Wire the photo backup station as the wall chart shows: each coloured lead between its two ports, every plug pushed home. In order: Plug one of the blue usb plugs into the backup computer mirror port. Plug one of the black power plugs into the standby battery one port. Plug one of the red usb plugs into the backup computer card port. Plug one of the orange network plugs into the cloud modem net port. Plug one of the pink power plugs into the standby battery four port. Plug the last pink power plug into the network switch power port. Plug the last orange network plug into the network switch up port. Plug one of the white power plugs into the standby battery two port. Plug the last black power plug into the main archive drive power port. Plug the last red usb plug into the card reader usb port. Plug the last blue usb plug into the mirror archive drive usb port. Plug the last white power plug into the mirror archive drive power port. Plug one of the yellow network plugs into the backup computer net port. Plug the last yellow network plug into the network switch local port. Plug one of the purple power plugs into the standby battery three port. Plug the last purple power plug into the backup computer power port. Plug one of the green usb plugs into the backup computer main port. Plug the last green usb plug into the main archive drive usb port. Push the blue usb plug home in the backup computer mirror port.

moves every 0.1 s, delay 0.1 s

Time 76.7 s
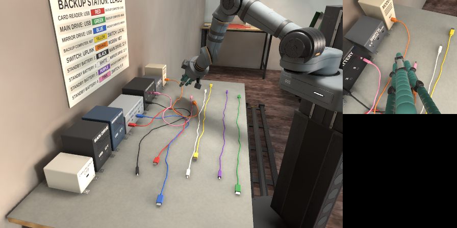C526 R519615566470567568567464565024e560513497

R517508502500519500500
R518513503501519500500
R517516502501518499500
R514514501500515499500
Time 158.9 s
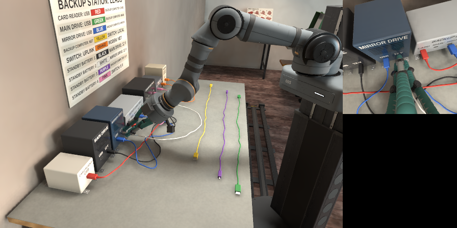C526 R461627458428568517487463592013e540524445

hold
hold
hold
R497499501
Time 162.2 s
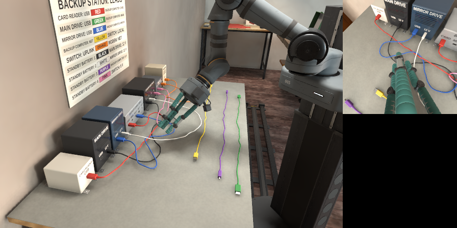C526 R498615446437567461425463555028e550507473

R522501494499481499500
R522501494500481499500
R522501494500481500500
R522503494500481500500
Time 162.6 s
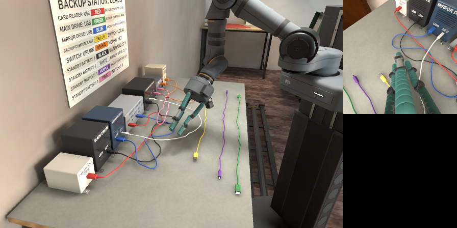C526 R507615444451567445413463533028e548507482

R523507494499481500500
R524510494499482499500
R524513494500482499500
R524514494500483500500
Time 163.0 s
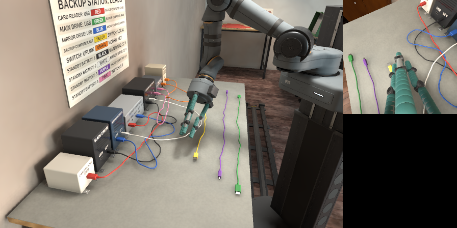C526 R517617441467567433408463508028e545509489

R519512495500486500500
R513509497500489500500
R508505498
R504502499
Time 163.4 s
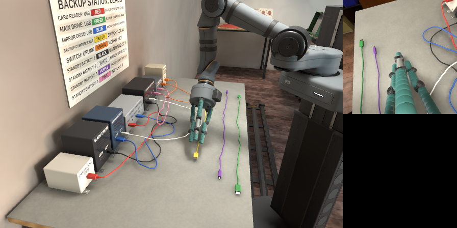C526 R525623439482566427408463488028e541515491

hold
hold
hold
R498511496501499499500
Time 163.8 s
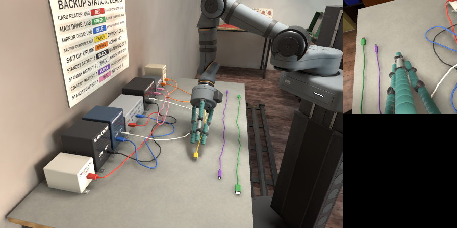C526 R526623438483567427408463487028e541515491

R497520493
R497522493500499500500
R498518497e498518496
R500514499
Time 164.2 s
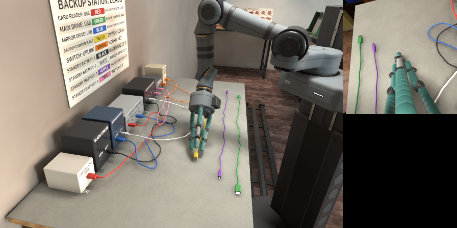C526 R525630436485567427408463485028e538521490

R500509500
R500505500
hold
hold
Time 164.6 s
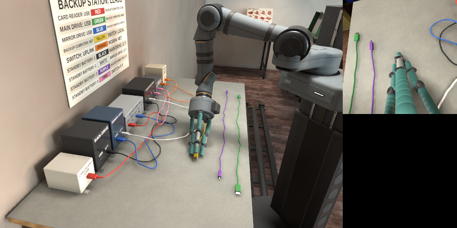C526 R525634436485566427408463485028e538526490

R499503501501500500490
R499504501501500500490
R499504501501501500490
R498503500501501500477
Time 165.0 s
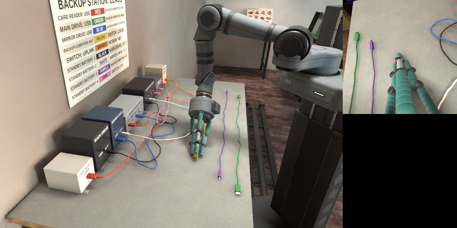C526 R526634436485567427408463485020e538526490

hold
hold
R498489501
R497476503500503500500
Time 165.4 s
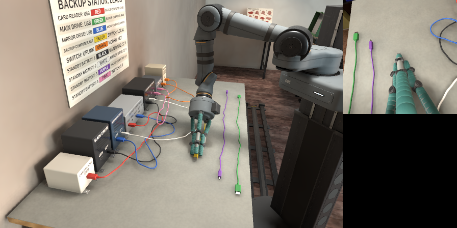C526 R525634436484567427408463486018e538526490

R495471509500507500500
R492474516499511500500
R487479522499514500500
R485482526499517500500
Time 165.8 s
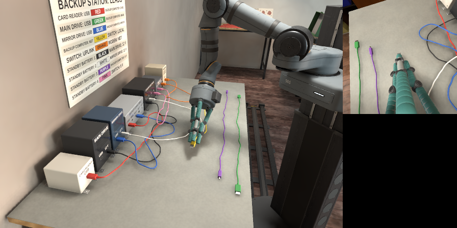C526 R522622441475567430407463497018e543515491

R484484527500518500500
R485486528500518500500
R485490527500518500500
R484495528500519500500
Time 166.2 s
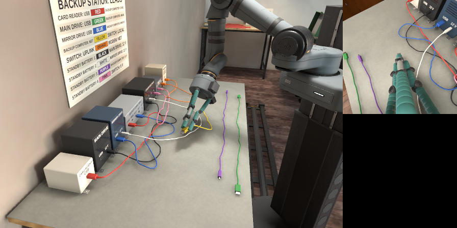C526 R516616453458568440410463522018e550508495

R484498528500519500500
R485499528500519501500
R485500528500519501500
R485500528500519500500
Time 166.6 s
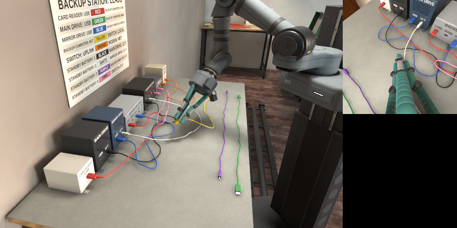C526 R509615466442567454420463547018e554506498

R486500527501518500500
R486500527501518500500
R486500527500519500500
R486500527500519500500
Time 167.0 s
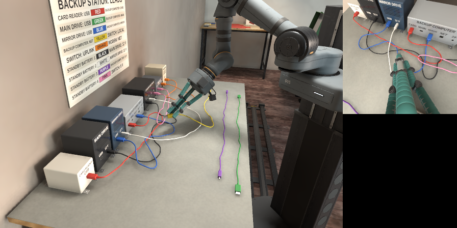C526 R503615478432567471436463567018e556506497

R487500527501519500500
R487499528501519500500
R486498528501519500500
R485498529501519500500
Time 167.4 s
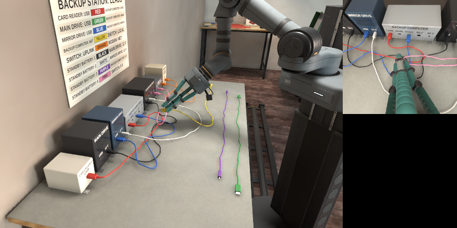C526 R497615490426567491457463582018e557506493

R484497530501519500500
R483497530501517501500
R479501525501514501500
R476506519500510500500
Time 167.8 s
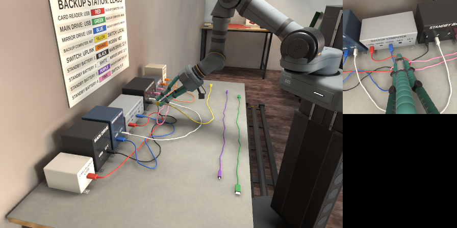C526 R490614503426567511480462590018e555506488

R477509512500506500500
R482508507
R490505503
R495502500
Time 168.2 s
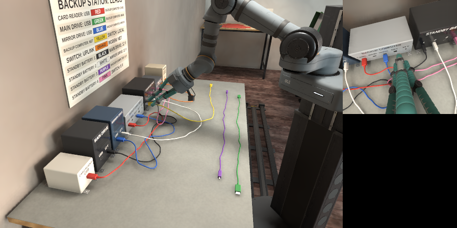C526 R481617508427567517487462592018e550511486

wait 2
R500500500
hold
R500501500
R497509498
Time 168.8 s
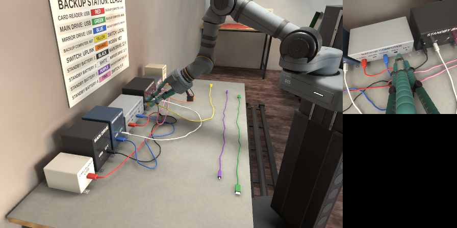C526 R481618508427567517487462592018e549512486

R494517496500501500500
R492519495
R491516496
R492511498
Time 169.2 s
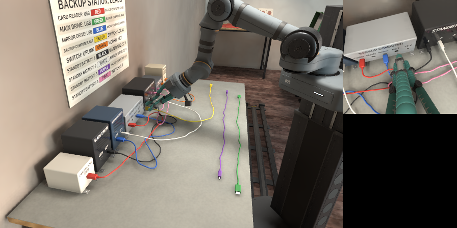C526 R478623506427567517487463592018e546517485

R494506500
R494503500
R494500501
R494500501
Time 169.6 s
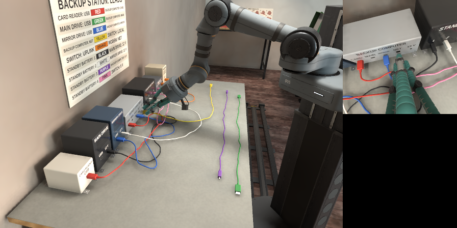C526 R475627506427567517488462592018e544521484

R494500501
R493500502
R492500502
R490500503
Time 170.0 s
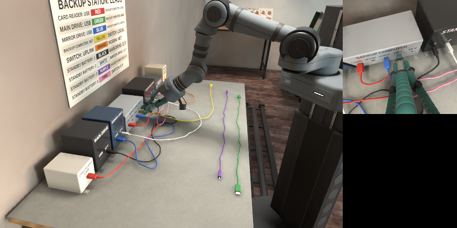C526 R473627506428567517487463592018e543521484

R490500503
hold
hold
R492500502
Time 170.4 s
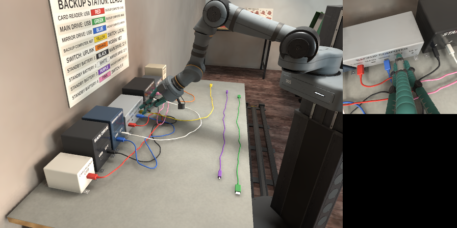C526 R472627506428568517487463592018e542522484

hold
R491500502
R489500503
R488499503
R490499503
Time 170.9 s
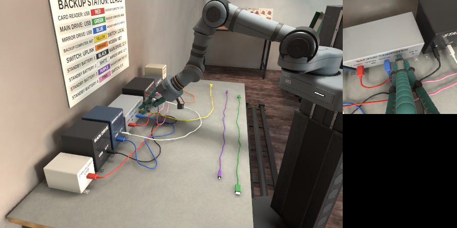C526 R471627507428568517487463592018e542522484

hold
hold
R496499501
R501499500
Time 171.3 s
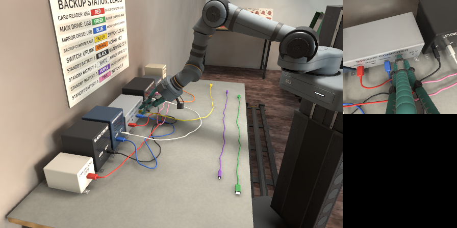C526 R471627507429568517487463592018e541522484

R502499500
R502499500
hold
hold
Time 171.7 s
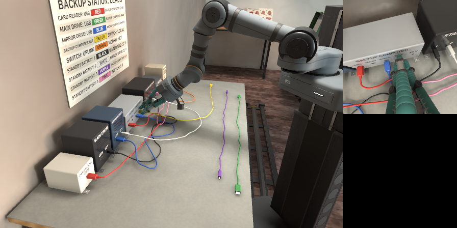C526 R471627507428567517487462592018e542522484

R502499500500500500510
R502499500500500500508
hold
hold
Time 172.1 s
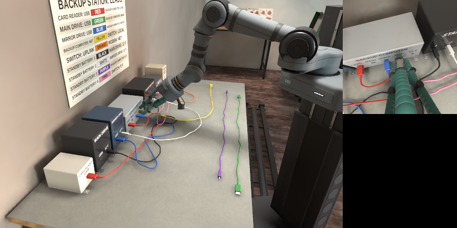C526 R471627507428567517487462592026e542522485

hold
hold
R509491498500500500503
R518481497
R525477499500502500500
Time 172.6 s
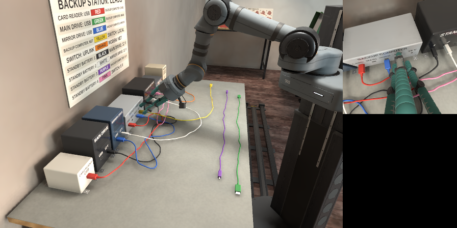C526 R474624506427567517487462592030e543520484

R527479505500504500500
R528486518500508500500e520484501
R529493530500513499500
R530496538500516499500
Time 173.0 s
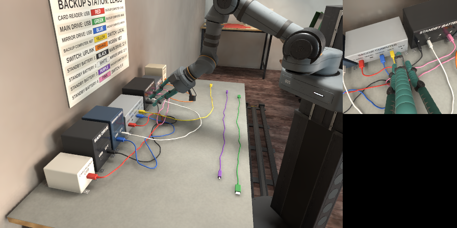C526 R486616511429567524496462593030e551511484

R530497542500518500500
R530499543499518500500
R530499543500518500500
R531499543500518499500
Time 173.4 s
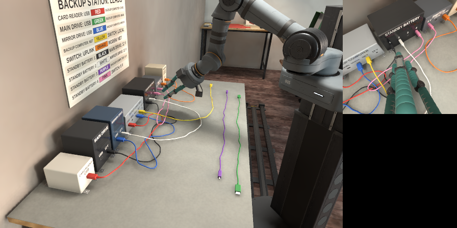C526 R499615529438567540519463591030e557509488

R531500542500518499500
R531500543501518500500
R530500542501518500500
R530499542500518500500
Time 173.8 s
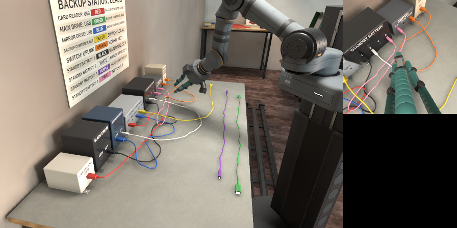C526 R512615547451567556543463583030e560509493

R531500542500518499500
R531500541500518499500
R530500540501518500500
R529500540501519500500
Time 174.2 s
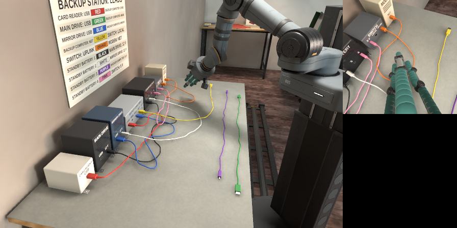C526 R526615565467567566563463568030e562509500

R530500540500519500500
R529500540500518500500
R529500539501518499500
R529502538501517499500
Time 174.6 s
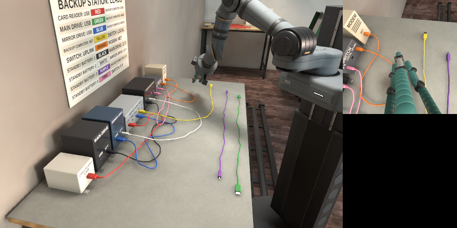C526 R539615583487567573579463548030e563511508

R529505538500516500500
R529508538500516500500
R528511537500515500500
R527511536501514500500
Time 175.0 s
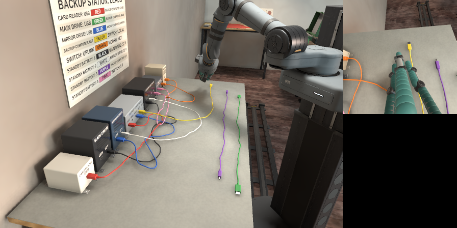C526 R551618599505567574589463528030e562515519

R526511534501513500500
R522509527500511500500
R516507520500508500500
R508503511500504500500
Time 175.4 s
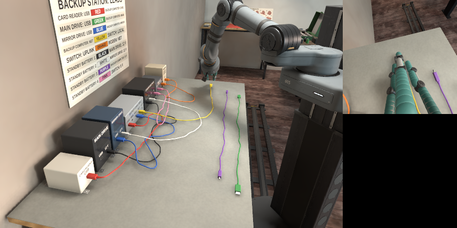C526 R562622613519567572592463511030e563522532

R503501504
hold
hold
R499511502501497500500
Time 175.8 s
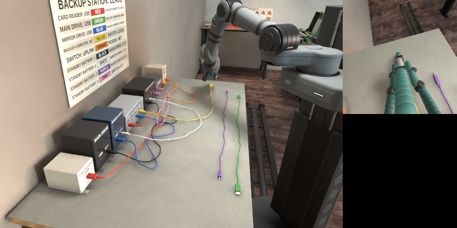C526 R563623615520567571592462509030e563523535

R499521504500494501500
R499523503500495501500
R500518502500496500500
R499514501
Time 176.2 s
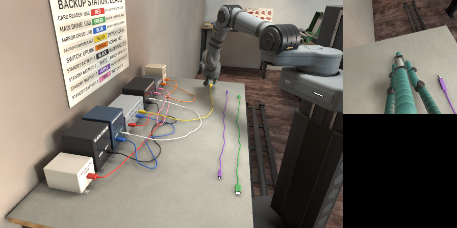C526 R563630616516567573592463514030e564529536

R500510500
hold
R500501500
hold
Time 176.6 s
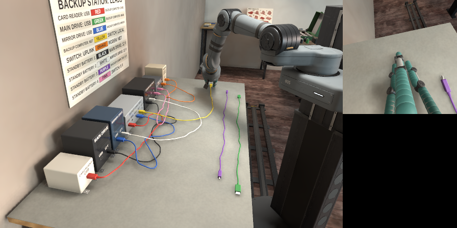C526 R563634616515567573591463516029e565533536

hold
R500502500500500500490
R500503500500500500490
R500503500500500500490
R501502501500500500476
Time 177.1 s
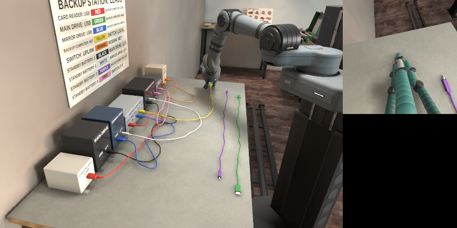C526 R563634616514567573592463516021e565533536

hold
R500501501
hold
hold
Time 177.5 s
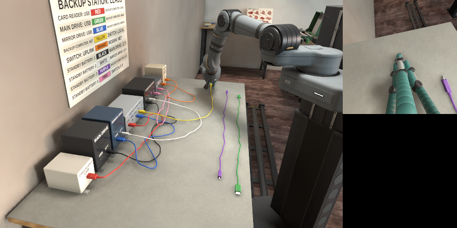C526 R563634616514567573592463516018e565533536

R499488500
R497475499500498500500
R492471497500494500500
R488475494500489500500
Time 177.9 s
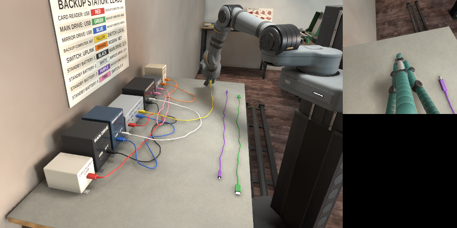C526 R562628616512567573591463518018e565529535

R482478492500485500500
R479481491500483500500
R477484490500482500500
R477487490500482500500e511491485
